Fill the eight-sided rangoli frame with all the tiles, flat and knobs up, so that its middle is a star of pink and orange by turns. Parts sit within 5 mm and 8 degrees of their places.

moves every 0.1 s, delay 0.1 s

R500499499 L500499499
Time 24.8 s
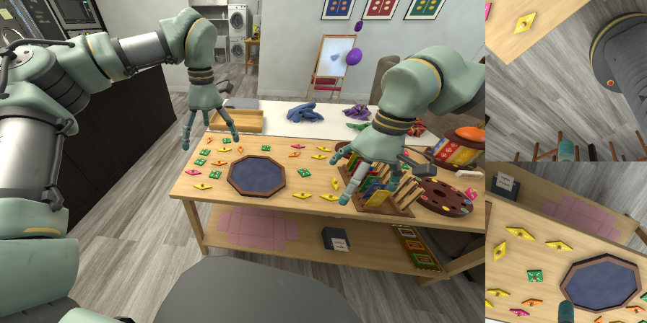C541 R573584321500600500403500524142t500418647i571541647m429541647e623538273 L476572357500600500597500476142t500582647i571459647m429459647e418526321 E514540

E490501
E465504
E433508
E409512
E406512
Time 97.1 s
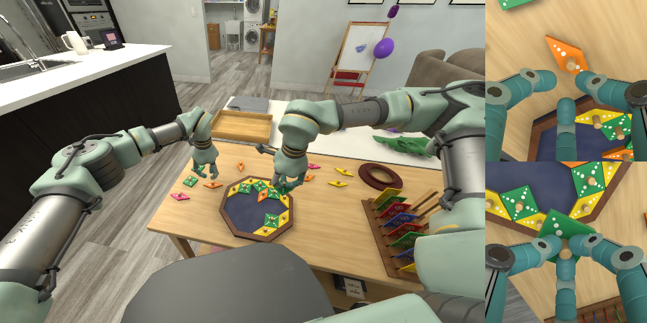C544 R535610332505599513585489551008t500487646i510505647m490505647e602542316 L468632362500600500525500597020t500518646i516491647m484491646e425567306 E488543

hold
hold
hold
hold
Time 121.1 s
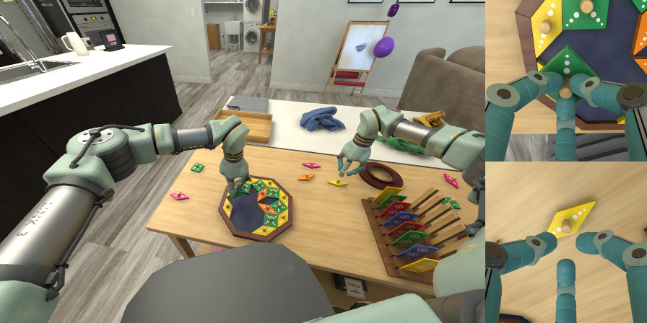C544 R606634366500600500524500403020t500482646i516510646m485509646e624562298 L494630343500600499596500529008t500512646i511495647m490494646e433561309 E488543

R500527499t500505500m503498500 L500527499
R499518499t500505500i497497500m503498500 L499521498m505503498
R499510498t500505500i496497500m503498500 L497513498
Rt500505500m503498500 L495508499t500497499i496503498m504502498
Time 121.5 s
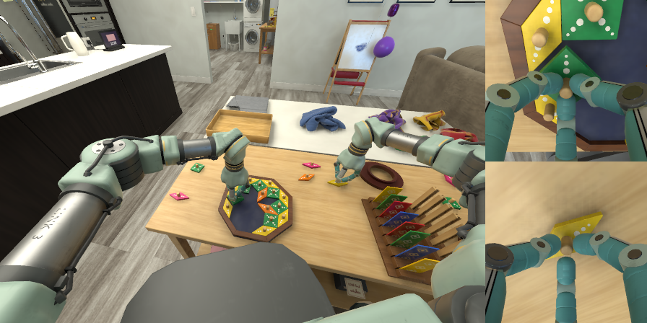C544 R606643365500600499524500403014t500486646i513508646m487508646e623566299 L494639342499600498596502529008t500512646i511494647m490494646e435567308 E488543

Rt500505500i496498500m504498500 L495504500t500499499i499501499m501501499
R500500499t500502499i497499499m502499499 L496502500t500501500i501500500m499500500
Rt500504497i493496496m506497496 Lt500502500i502499500m498499500
R500499499t500505496i492495495m507496495 Lt500502500i502499500m498498500
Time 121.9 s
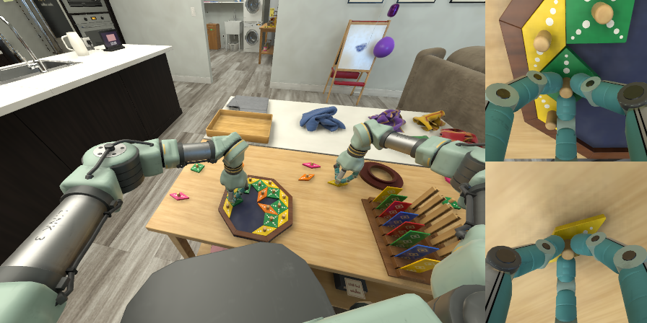C544 R606645366500600500524500403009t500490647i512507647m489507647e623566299 L493643343499600499596501529010t500513646i511494647m489494647e434569308 E488543

R499494499m507496496 L499493499m498499500
R499486499i493496496 L499486498t500503500i503498500m497498500
R499473499 L499473498i503498500
R496462497500501500500 L497464499500499500500m498499500
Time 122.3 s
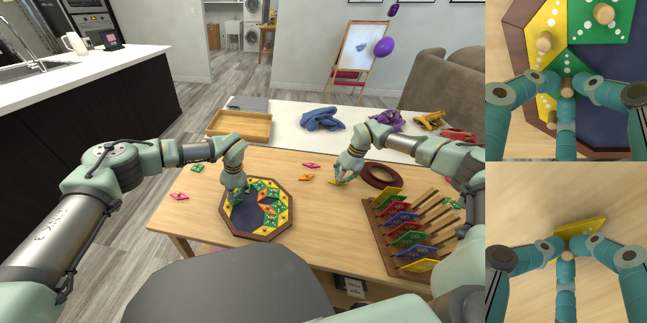C544 R606645366500600500524500403007t500490646i511506646m489506646e622566299 L493642343499600499596501529014t500515646i513493647m487493647e434568308 E488543

R479461489500503500500e503481498 L488466500500494500500t500501500
R458466479500506500500e503485496 L477476501500489500500
R440477471500508500500 L467486502500485500500i500499500
R430484467500509500500 L461493502500483500500e470503493
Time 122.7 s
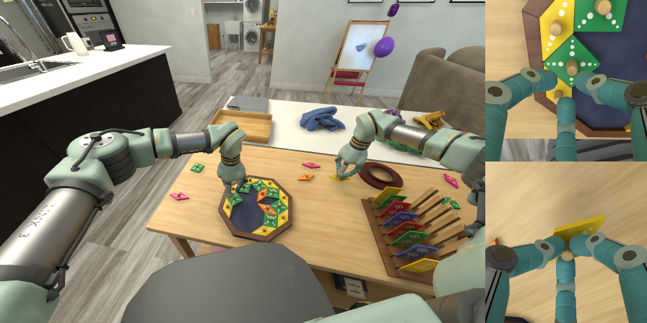C544 R601634364500600500522500402008t500490646i511506646m489506646e624562298 L490633343499600499594502533019t500518646i516492647m485491647e431562308 E488543

R427490465500510500500 L460495502500483500500e469503492
R426492464500510500500 L460496502501482500500e469505491
R426493464500510500500 L461496502501483500500e471502491
R427493464500510500500 L461496503501482500500
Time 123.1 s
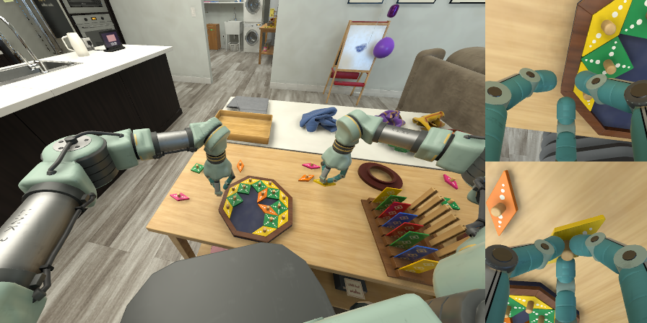C544 R583631355500600500514500401008t500490646i511506646m489506646e623561299 L481632344499600499588501547019t500518646i516491647m485491647e421563306 E488543

R426493464499510500500 L460496503500483500500
R426494464499510500500 L460498502500482500500
R426494464499510501500 L460498502500482500500
R426495464500510501500 L460499502501482500500
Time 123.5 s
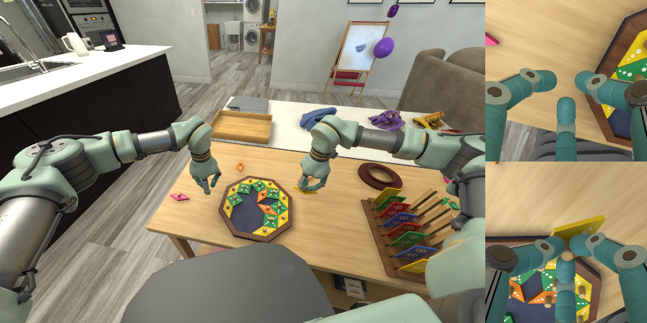C544 R558630343501600500502500400007t500490646i511506646m489506646e617562306 L467631345500600499576501564019t500518646i516491647m485491647e412563303 E488543

R426495464500510501500 L460499503501483500500
R426496464500510500500 L460500503501483500500
R426497464500510500500 L460500503500483500500
R426498464500510500500 L460501502500482500500
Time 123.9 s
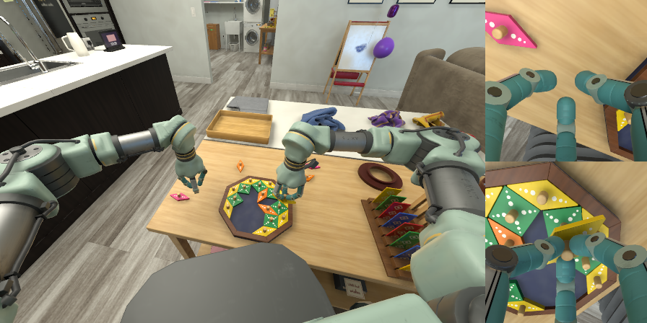C544 R536628333500600500491500400007t500490646i511506646m489506646e604565317 L456631346500600500563500578019t500518646i516491647m485491647e404564299 E488543

R426499464500510500500 L460501502500482500500
R428499465500509500500 L461502502501483500500
R436500468500508501500 L466502502501485500500
R447499474500507501500 L473501501501488500500
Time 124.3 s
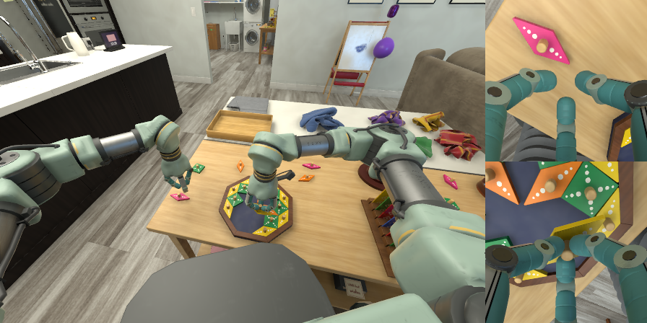C544 R514628322501600500481500402007t500490646i511506646m489506646e583569327 L444632347500600500547500588019t500518646i516491647m485491647e398564295 E488543

R466500482 L483500500
R482499490
hold
hold
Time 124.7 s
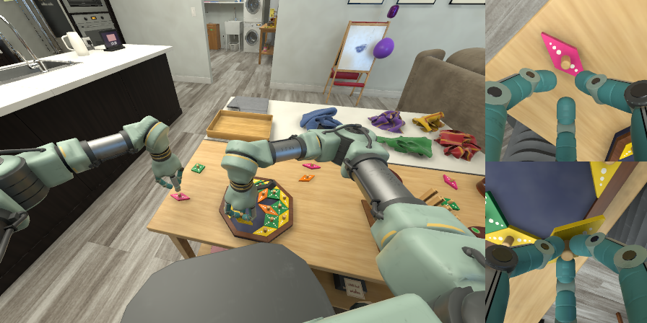C544 R501629316500600500476500403007t500490646i511506646m489506646e569571330 L437633348500600500538500592019t500518646i516491647m485491647e394565292 E488543

hold
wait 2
R501499499 L501498499
R502499500 L502498499
hold
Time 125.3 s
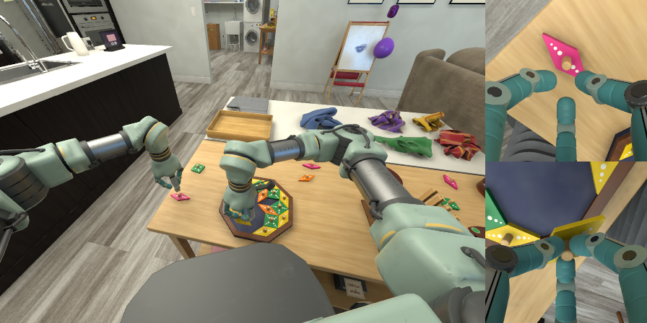C544 R500629316500600500475500403007t500490646i511506646m489506646e568571330 L437633348500600500538500593019t500518646i516491647m485491647e394565292 E488543

hold
R501499499
hold
hold
R500513500499500501500 L500512499
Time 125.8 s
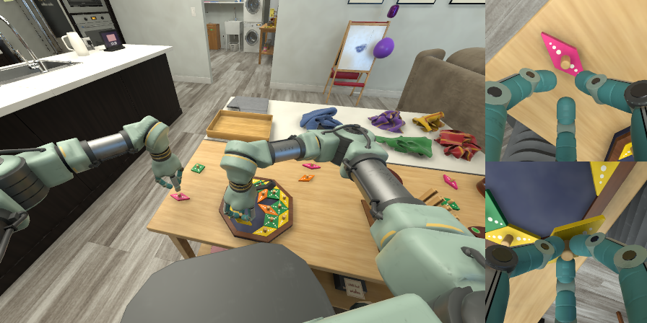C544 R500629316500600500475500403007t500490646i511506646m489506646e569571330 L437632348500600500538500593019t500518646i516491647m485491647e394565292 E488543

R500526501497499503500 L500524499
R501535501 L500534499
R501535500 L500534500t500496500i496502500m504502500
R501528500 L500527499i495503500
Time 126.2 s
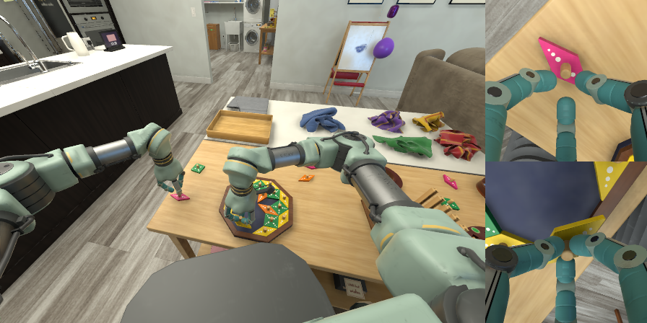C544 R500636316498600497476497403007t500490646i511506646m489506646e570576329 L437639348500600500538500593019t500518646i516491647m485491647e395568292 E488543

R500521499t500504498m507498497 L500519499t500496500m504502500
R499514497 Lt500496500i495503500m505503500
R498508496t500503499i494497497m505498498 L500505499t500496500i495503500
R498505496t500501499i498499499m502499499 Lt500499500i498501499m501501499
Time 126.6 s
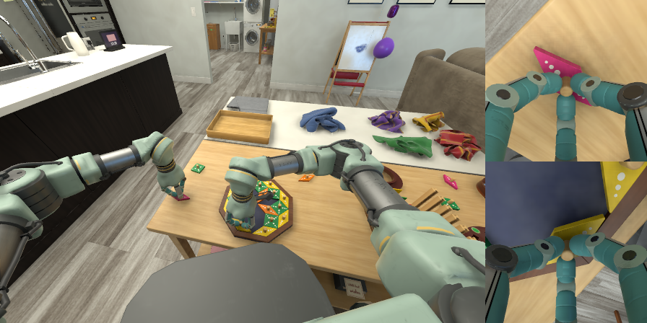C544 R500643316497600497476496403008t500490646i511506646m489506646e571581328 L437646348500600500538500593009t500513647i511494647m489494647e396573292 E488543

Rt500499500i501500500m499500500 Lt500497498i494503496m506503496
Rt500498500i502501500m498501500 Lt500495496i492505494m509505494
R500499499t500498500i502501500m498501500 L501499499t500495497m508505495
R500494499 L501493499i493504496m507504496
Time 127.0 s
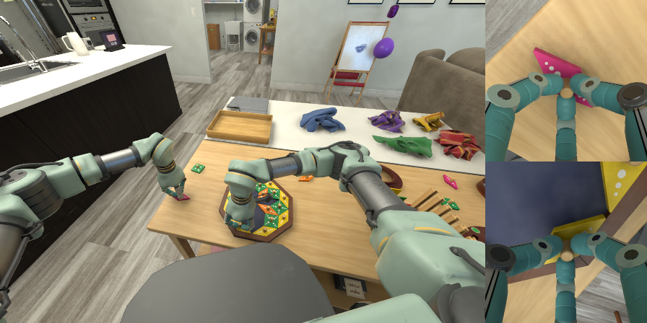C544 R500644316497600497476497403011t500487646i512507646m487507646e570582328 L437646348500600500538500593007t500512646i510494646m490494646e396573292 E488543

R500486499t500496500i503502500m497502500 L501486499
R500473499t500496500m498501500 L501473499
R503464502t500496500m498501500 L503463499500501500500
R518467515 L516462500500506500500
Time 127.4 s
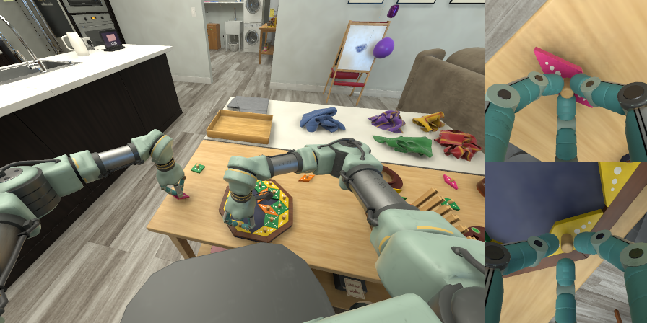C544 R500641316497600497476497403017t500484646i515508646m485508646e570580328 L437644348500600500538500593007t500513646i510495646m490494646e395572292 E488543

R535475530 L531468500500513500500
R550485543500501500500 L545478500500519500500
R558490550501501500500 L552485500500523500500
R561493552 L553490500500524501500
